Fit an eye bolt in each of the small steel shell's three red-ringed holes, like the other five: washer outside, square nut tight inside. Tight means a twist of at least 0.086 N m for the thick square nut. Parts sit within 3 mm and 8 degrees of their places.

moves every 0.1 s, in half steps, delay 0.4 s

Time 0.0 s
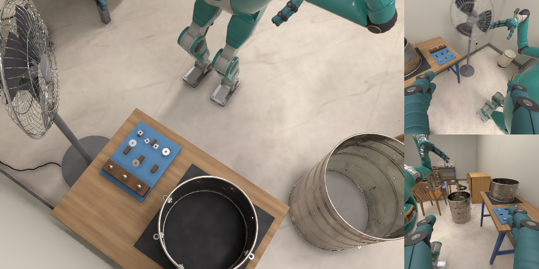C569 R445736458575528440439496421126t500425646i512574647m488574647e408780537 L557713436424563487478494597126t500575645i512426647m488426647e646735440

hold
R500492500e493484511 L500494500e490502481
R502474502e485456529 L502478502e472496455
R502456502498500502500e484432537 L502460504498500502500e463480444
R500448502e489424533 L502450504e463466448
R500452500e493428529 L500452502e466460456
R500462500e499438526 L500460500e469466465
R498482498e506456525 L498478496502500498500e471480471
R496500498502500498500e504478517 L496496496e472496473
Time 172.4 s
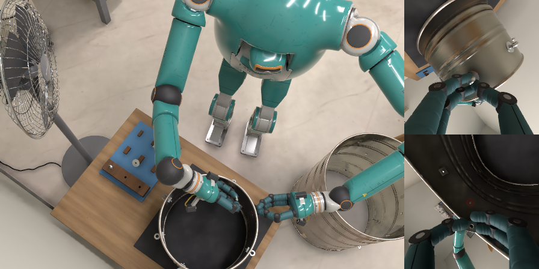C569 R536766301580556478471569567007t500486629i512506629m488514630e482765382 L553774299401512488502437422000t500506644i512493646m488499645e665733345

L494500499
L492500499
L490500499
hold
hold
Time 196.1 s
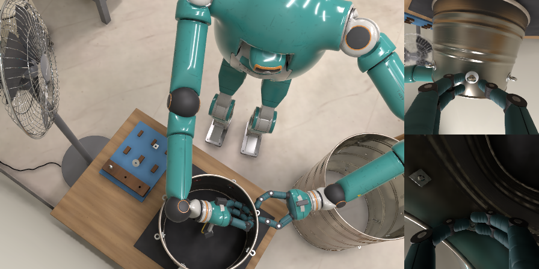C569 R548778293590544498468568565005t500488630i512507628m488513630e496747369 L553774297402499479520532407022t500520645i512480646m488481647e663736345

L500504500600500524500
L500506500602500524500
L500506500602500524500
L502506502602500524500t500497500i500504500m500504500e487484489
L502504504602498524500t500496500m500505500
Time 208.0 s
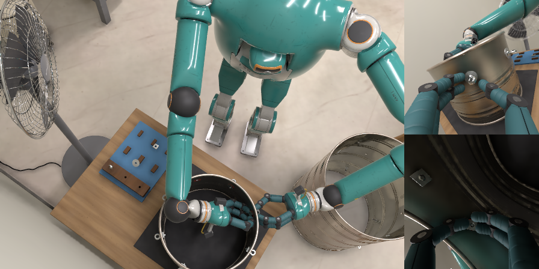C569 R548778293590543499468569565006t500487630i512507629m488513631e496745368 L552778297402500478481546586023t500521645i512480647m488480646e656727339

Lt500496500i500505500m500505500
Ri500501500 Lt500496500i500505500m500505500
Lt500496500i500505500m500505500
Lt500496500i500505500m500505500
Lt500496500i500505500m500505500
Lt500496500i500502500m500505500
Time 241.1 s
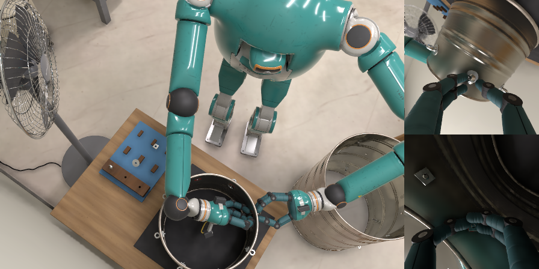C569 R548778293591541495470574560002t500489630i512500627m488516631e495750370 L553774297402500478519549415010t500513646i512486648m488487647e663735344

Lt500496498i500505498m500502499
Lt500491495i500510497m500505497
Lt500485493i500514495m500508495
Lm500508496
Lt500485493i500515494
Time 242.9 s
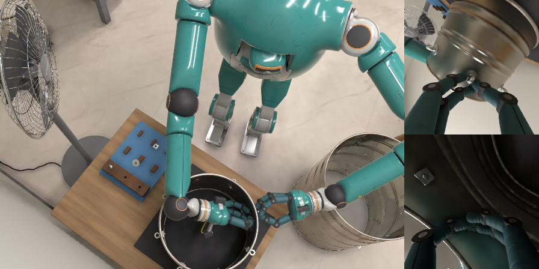C569 R548778293591541495470574560002t500489630i512500627m488515632e495750370 L553774296402500478519549415000t500509645i512484648m488498643e663735344

hold
L502500500
L504502502
L506504505
hold
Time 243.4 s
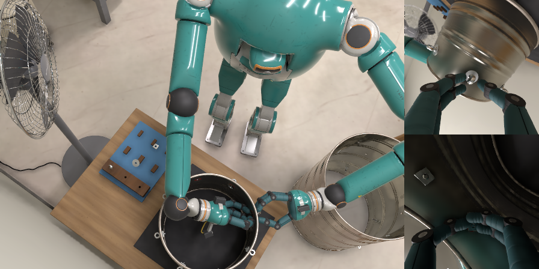C569 R548779293591541495470574560002t500489630i512500627m488515632e495750370 L553774297402500478519549415019t500519645i512483646m488483646e663735344

hold
Lt500497500i500504500m500504500
Lt500496500i500505500m500505500
Lt500496500
Lt500496500i500505500m500505500
Lt500496500i500505500m500505500
Lt500496500i500505500m500505500
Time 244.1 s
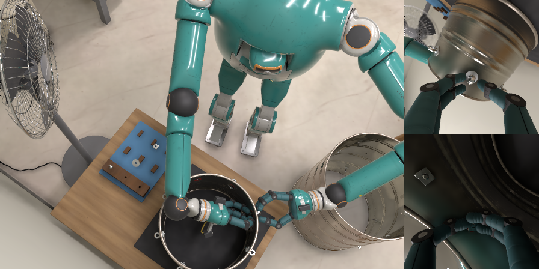C569 R548778293591541495470574560002t500489630i512500627m488515632e495750370 L553775297402500478519549415016t500518645i512484647m488484647e664735345

Lt500496500i500505500m500505500
Lt500496500i500505500m500505500
Lt500496500i500505500m500504500
Lt500496498i500504498m500503498
Rt500508495i500499499m500487493 Lt500487493i500511494m500509495
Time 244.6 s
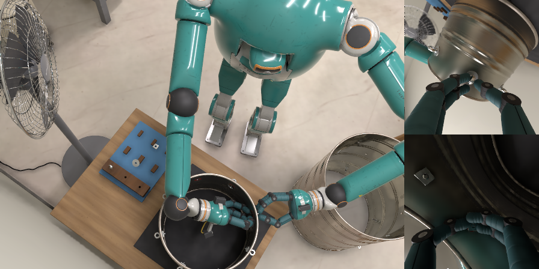C569 R548778293591541495470574560002t500489630i512500627m488515632e495750370 L553775297402500478519549415003t500512645i512491647m488491647e664735345

Lt500478487i500519489m500516491
Lt500477486i500521488m500516491
Lt500484491i500518491m500510495
Lt500488494i500516492m500506497
Lt500487494i500517492m500507497
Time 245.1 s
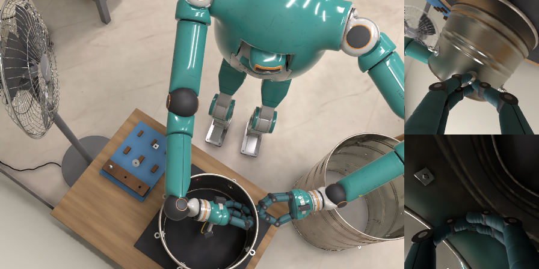C569 R548779293591541495470574560002t500488630i512500627m488515631e495750370 L553775297402500478519549415000t500507644i512493647m488498644e664735345

Lt500492496i500513494m500503499
Lt500493497i500512495m500502499
hold
Lt500492496
hold
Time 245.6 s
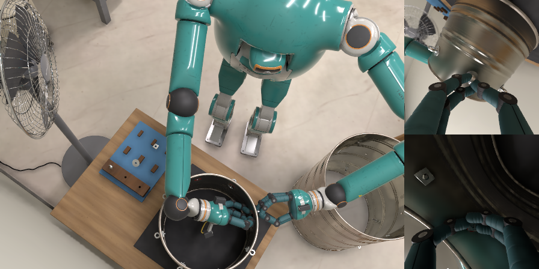C569 R548779293591541495470574560002t500488630i512500627m488515631e495750370 L553775297402500478519549415000t500507644i512493647m488500644e664735345

Lt500490495i500513494m500505498
Li500514494
L502500500494500497500t500489494i500514493m500506497
L500500502465500491500i500515493
L500500504433502483500t500488494m500506497
L500502504420502480500t500487494i500517492m500507497e505514509
L498502504418500480500t500484492i500519491m500509496
L497502506416500480500t500482490i500521489m500511494
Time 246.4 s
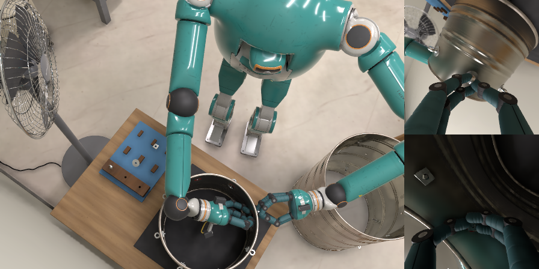C569 R548779293591541495470574560002t500488630i512500627m488515631e495750370 L553775297402500478519544413000t500507644i512493647m488500644e664736345

L499502506416500480500
L500504504415500482500t500480488i500522488m500512493e505522513
L500504504421502482500t500478487i500522487m500513492
L500502502449500487500i500523487
hold
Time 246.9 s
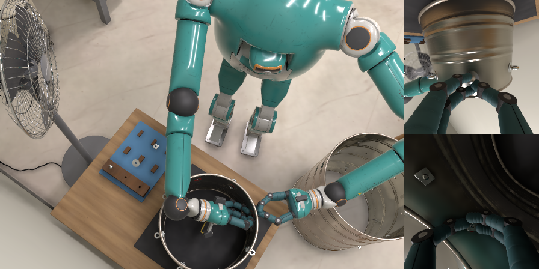C569 R548779293591541495470574560002t500488631i512500627m488515631e495749370 L553775298402500479521476405000t500506644i512494647m488501644e665740347

hold
hold
Lt500488494i500512494m500506496
Lt500501500i500501500m500501500
Lt500502500i500498500m500499500
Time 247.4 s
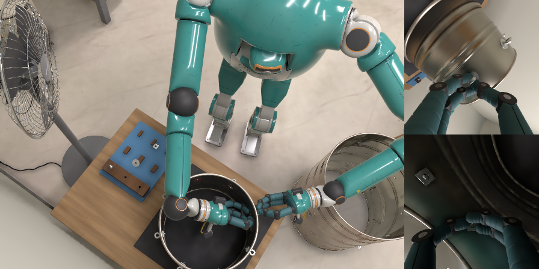C569 R547778293591541495470574560002t500488631i512500627m488514630e495749370 L552775299402500478515428432000t500506644i512494646m488502643e666744350

Lt500502500i500497500m500498500
L502500500t500503500i500496500m500496500
Lt500507500i500491500m500488501
Lt500510500i500487499m500483502
Lt500509501i500491500m500485503
Lm500490502
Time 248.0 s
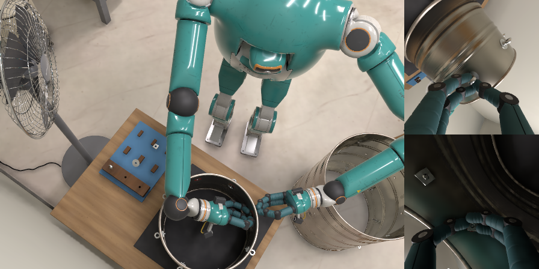C569 R548778293591541495470574560002t500488631i512500627m488515631e495749370 L553775299402500478515429432000t500509645i512492647m488500644e666744350

Rt500508495i500500501m500489495 Lm500495501
Rt500509494i500499500
Rm500488495 Lm500498500
Rm500488494 L500500500523500506500
L500498498563500516500
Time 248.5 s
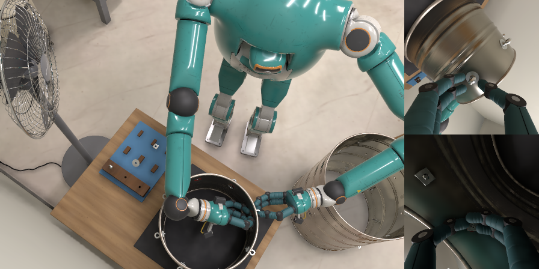C569 R548778293591541495470574560002t500488631i512500627m488515631e495749370 L553775299402500478515429432021t500520645i512481647m488483646e667744350

L502498496592500523500
L502500496602500524500
L502500496604500524500
L502502496604498524500e490472483
L502502496604498524500
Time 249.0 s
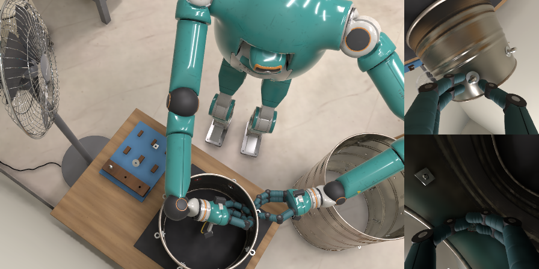C569 R548778293591541495470574560002t500488631i512499627m488515631e495749370 L553775299402500478520463409023t500520646i512480647m488481646e666741348

L500502496604500524500
L500502496602500524500
L500502498602500524500
L500504498604498524500e487480487
L500504498606498524500
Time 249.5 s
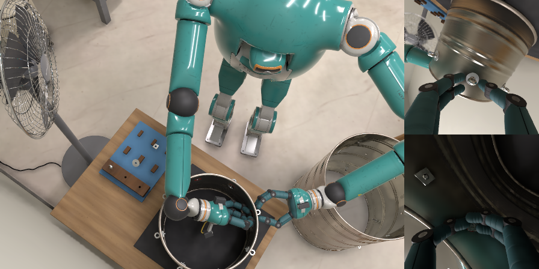C569 R548778293591541495470574560002t500488631i512499627m488515631e495750370 L553775298402500478517559421023t500520646i512480647m488480646e663734344

L500504500604500524500
L500502500602500526500
L500502500602498524500t500495500i500505500m500504500e487484491
L500504500604498524500
L500502500580500520500t500495500i500505500m500504500
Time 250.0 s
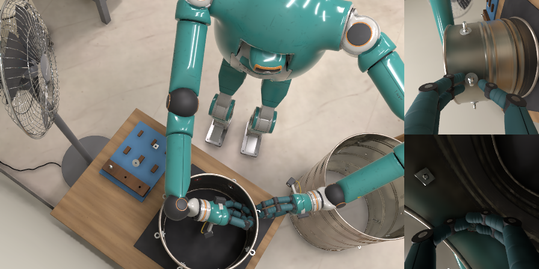C569 R548778293591541495470574560002t500488631i512499627m488515631e495750370 L553776297402500478501600496023t500520646i512480647m488480646e661730342

L500504502541500510500t500495500i500506500m500504500
Lt500495500i500505500m500504500
Lt500495500i500506500m500504500
Lt500495500i500506500m500505500
Lt500499500i500506500m500505500
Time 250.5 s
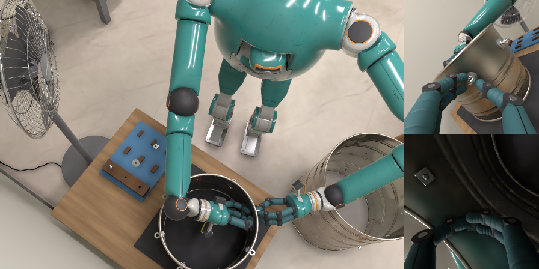C569 R548778293591541495470574560002t500488631i512499627m488515631e495749370 L553777297402500479484568572012t500515646i512486647m488485646e658727340

Li500505499m500505500
Li500501499m500505500
L500500500t500498499i500502499m500502500
L500500500484500496500t500487495i500510496m500506497
L500500498459500490500t500478489i500517492m500513493
L500500498439500484500t500481490e504504502
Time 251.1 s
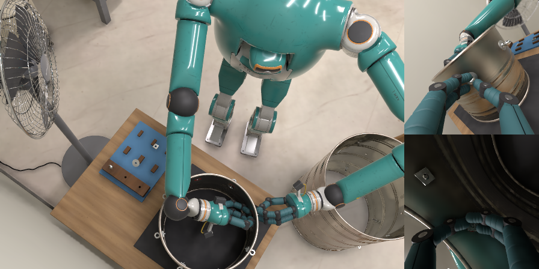C569 R548778293591541495470574560002t500488630i512499627m488515631e495749370 L553777297402500478484567572002t500512646i512493647m488493647e658727340

L500500498431500483500i500519491
L500500500431502483500t500484491i500520490m500508496
L500500500433502483500t500482490i500522489m500510495
L500500500447500487500t500480488i500524487m500511494
L502502500475500493500t500479487i500525486m500512493
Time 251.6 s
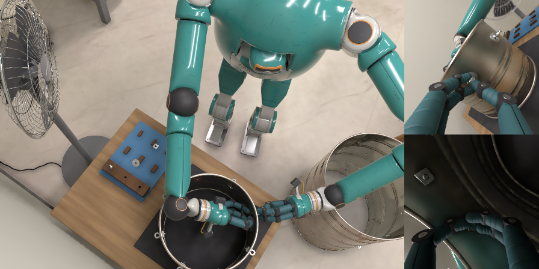C569 R548779293591541495470574560002t500489630i512499627m488515632e495749370 L553777297402499478491591540000t500506644i512493647m488499643e659729340

hold
Li500526486
Lt500480488
L502502502478498494500e502498500
L502500502437500484500
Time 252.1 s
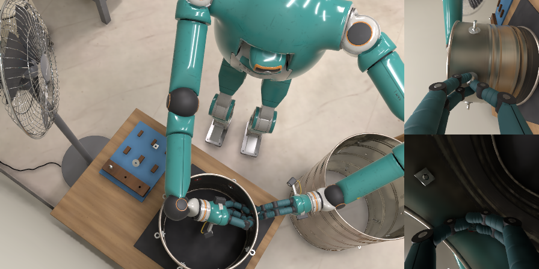C569 R548779293591541495470574560002t500489630i512499627m488515631e495749370 L553776297402499479498600504000t500505644i512493647m488500643e660730341

L500500502408500477500
L500500502396500474500
L502500504396500474500
L502500504396500474500e511514511
L502500504396500474500
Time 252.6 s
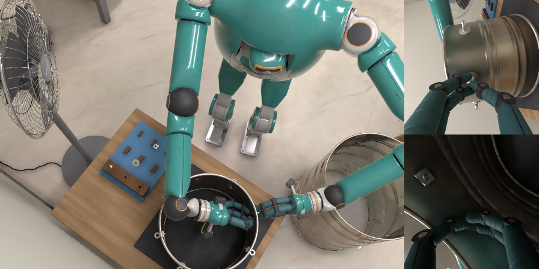C569 R548779293591541495470574560002t500488630i512499627m488515631e495750370 L553776297402499479505596473000t500505644i512493647m488500643e660731342

R502500500 L502500504394500474500
L501500506396500476500
L501500506396500476500
L501500506396500474500e511522515
Rt500508495i500501500m500490496 L501502506396502474500
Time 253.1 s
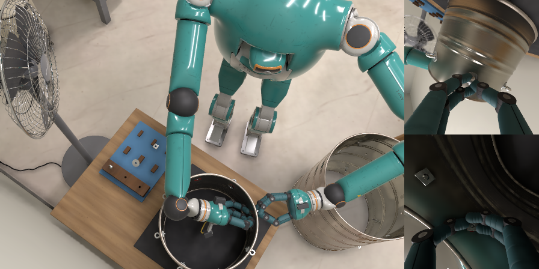C569 R548778293591541495470574560002t500488631i512499627m488514630e495749370 L553775298402500479520529406000t500505644i512493647m488500643e663735345

Rt500509494i500500499m500489495 L502502504417502482500
L502502502459500492500
hold
hold
Lt500484492i500520490m500509496
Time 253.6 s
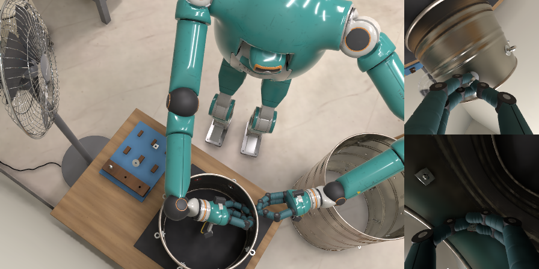C569 R548778293591541495470574560002t500488631i512500627m488514631e495749370 L552775299402500479515432428000t500505644i512494647m488501643e666743349

Lt500495497i500507497m500503498
Lt500501500i500499500m500499500
Lt500502500i500498500m500498500
Lt500502500i500496500m500497500
Lt500503500i500496500m500496500
Lt500512500i500487499m500486502
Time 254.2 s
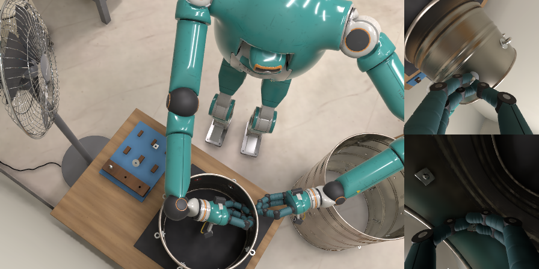C569 R548778293591541495470574560002t500488631i512500627m488514631e495749370 L552775299402500478515428432000t500506645i512494647m488500643e666744350

L500500500t500514500i500489499m500485503
Lt500510501i500492500m500487503
Lt500503500i500498500
Lm500496501
Lt500499500
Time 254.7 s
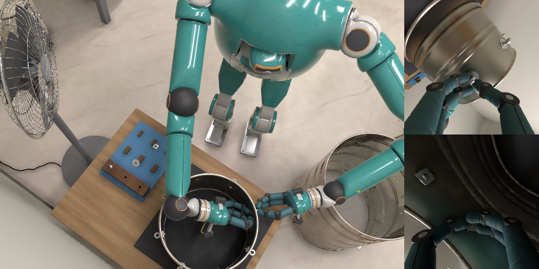C569 R548778293591541495470574560002t500488631i512500627m488515631e495749370 L553775299402500478515429432004t500512645i512488647m488495643e666744350

L500500500508500501500
L500498500543500510500
L502498498580500520500
L502500496600498524500e492468483
Rt500510493m500489495 L503500494604498524500
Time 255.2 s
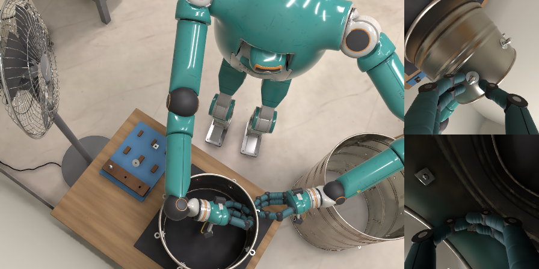C569 R548778293591541495470574560002t500488631i512500627m488515631e495749370 L552775299402500478515430430023t500521645i512480647m488481646e666744350

L501500494602500524500
L502502496602500524500
L502502496604498524500
L502502496604498524500e489476485
L500502498604500524500
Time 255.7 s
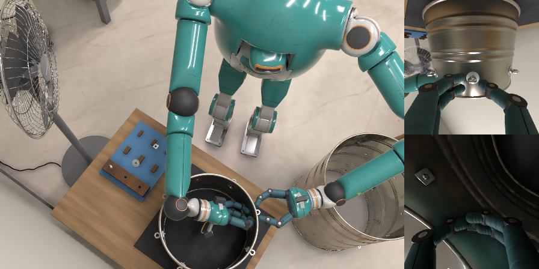C569 R548778293591541495470574560002t500488631i512500627m488515631e496749370 L553775298402500478522503402023t500521645i512480646m488481647e665738347

L500502498604500524500
L500502498604498524500
L500506498604498524500e485484488
L498504500604500526500
L500504500604500526500t500496500i500504500m500504500
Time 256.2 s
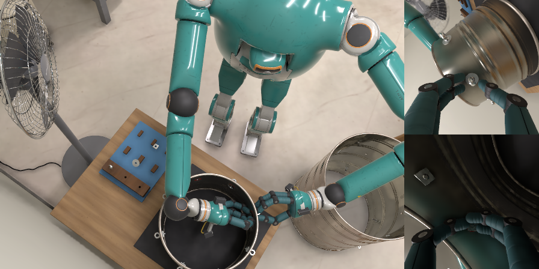C569 R548778293591541495470574560002t500489630i512500627m488515631e495750370 L553776298402500479511586449023t500521645i512481646m488481647e662732343

L500506502604500524500t500495500i500505500m500505500
L500502500596498521500t500495500m500505500e489486491
L500502500561498514500t500495500i500505500m500505500
Lt500495500i500505500m500505500
Lt500495500i500505500m500505500
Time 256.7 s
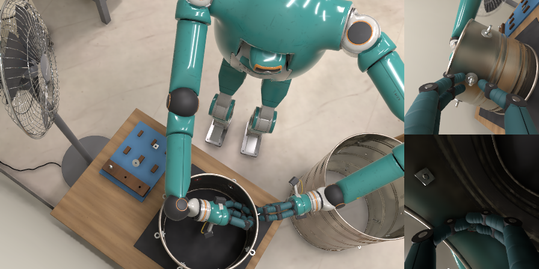C569 R548778293591541495470574560002t500489630i512500627m488515631e495749370 L553777297402500479489585551017t500518645i512483647m488484647e658728340

Lt500495500i500505500m500505500
Lt500495500i500505500m500505500
L500498500492500499500t500501500i500505500m500505500
L500498498457502490500t500499500i500501500m500501500
L500498498420502480500t500491496i500506497m500506497
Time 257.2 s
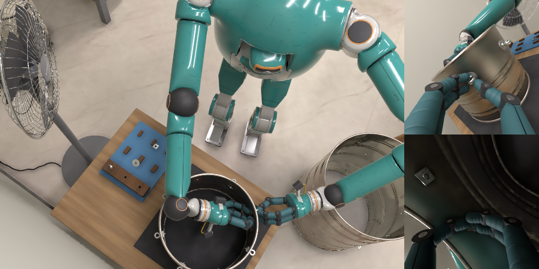C569 R548778293591541495470574560002t500489630i512500627m488515631e495750370 L553777297402500478484567572004t500511646i512490647m488490647e657727339

L500500498402500476500t500481491i500512494m500511494e507512507
L500498500396500476500t500475485i500519490m500517490
L500498500396500476500i500521489m500515492
L502500500396502474500t500479487i500523488
L502498502396502474500e511512509
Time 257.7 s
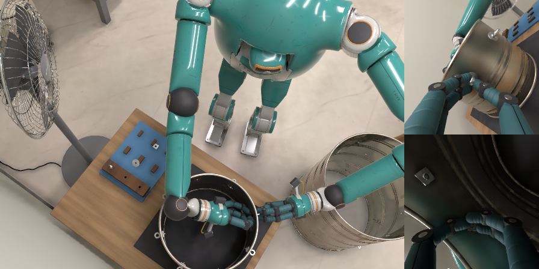C569 R548778293591541495470574560002t500489630i512500627m488515631e495750370 L553777297402500479491592539000t500508645i512492647m488496645e658728340

L502498504396500474500t500480488
L502500504396500476500
L502500504396500476500e511516511
L501500506396500474500
L499500506396500474500
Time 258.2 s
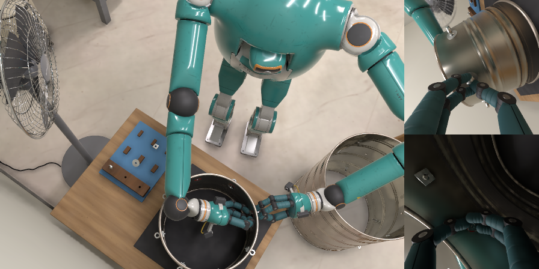C569 R548779293591541495470574560002t500489630i512500627m488515632e495749370 L553775297402500479511583446000t500505644i512492647m488502643e661732342

L499500506398500476500
L499500506398500476500
L499502508396502476500e509524515
L499502508402502476500e507522513
L501502506437500486500t500481489i500520489m500509495
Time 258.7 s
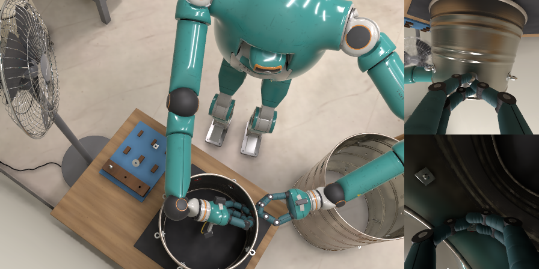C569 R548778293591541495470574560002t500488631i512500627m488515631e495749370 L552775298402500479521498402000t500505644i512493646m488502643e664737345

Lt500478487i500522488m500511494
hold
hold
Lt500489494i500512494m500506497
Lt500500499i500501500m500499500
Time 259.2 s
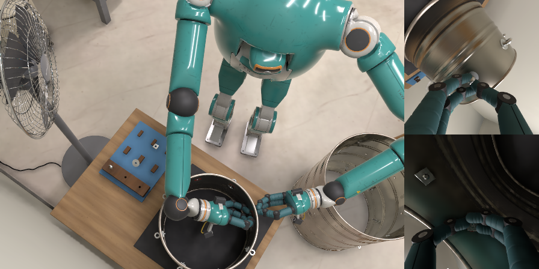C569 R548778293591541495470574560002t500488631i512500627m488515631e495749370 L552775299402500478515428432000t500505644i512493646m488502643e666743349

Lt500501500i500498500m500498500
Lt500502500i500497500m500497500
Lt500503500i500496500m500496500
Lt500507500i500492500m500489501
Lt500510501i500489500m500484503
Lt500510501i500492500m500485503
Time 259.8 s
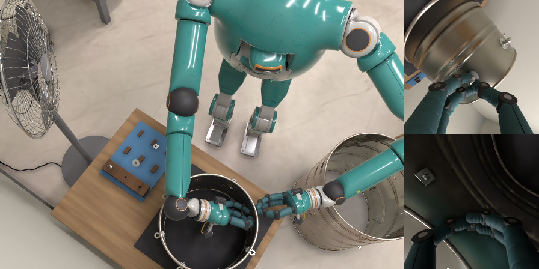C569 R548778293591541495470574560002t500489631i512500627m488515631e495749370 L552775299402500478515428432000t500508645i512492647m488501643e666744349

Lm500490502
Lt500503500m500494501
hold
hold
hold
